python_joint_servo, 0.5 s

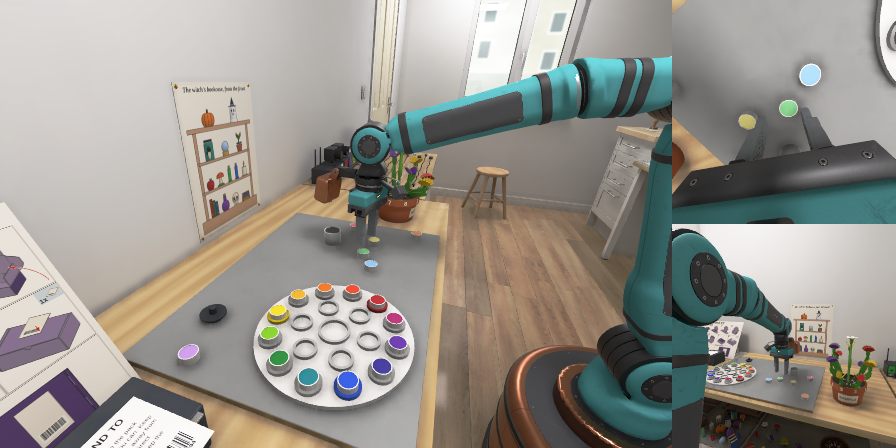R joints -16 8 100 0 72 19, 700 187 70, 0 0 -100, 5 100 0, 46. Camera 414 820 417, 46 -78 -42, -86 -52 2
arm.servo_j([-0.285, 0.139, 1.744, 0.003, 1.257, 0.334])
arm.gripper.move(0.046)

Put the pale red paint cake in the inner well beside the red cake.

arm.servo_j([-0.121, 0.226, 1.634, 0.001, 1.275, 0.062])
